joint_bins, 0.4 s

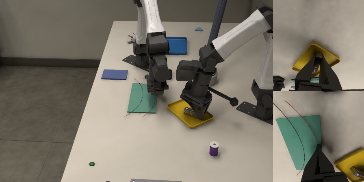R joints 51 13 115 53 91 8, 224 -95 18, 1 -2 -100, -68 73 -2, 0. L joints 45 -5 132 43 83 -37, 233 137 19, 3 -21 -98, 99 14 1, 18. Camera 1266 739 941, -61 -55 -56, -66 75 -2

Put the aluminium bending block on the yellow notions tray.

128 128 128 129 131 128 53 129 128 128 128 129 128 104
